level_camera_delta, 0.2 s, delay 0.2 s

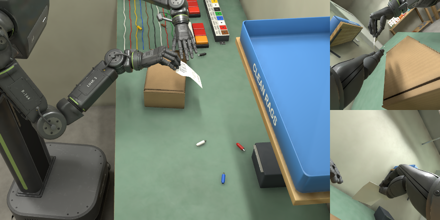R 38 783 963, 86 50 -6, 50 -86 -4, 0, tips 13 32 104, 18 41 105, 4 45 104, -10 41 102, -23 40 92. L 59 881 1129, 5 95 -32, -14 33 94, 25, tips 47 -87 62, 22 -121 81, 3 -129 86, -15 -122 82, -34 -105 70. Base. Camera 1835, 0 72 69, 100 0 0

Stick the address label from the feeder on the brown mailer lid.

R499499502500500500500t501506498i500498499m500499499r500500500l500500500 L499500501500500500499t500500500i500501501m500500500r500500500l500500500 B444572499
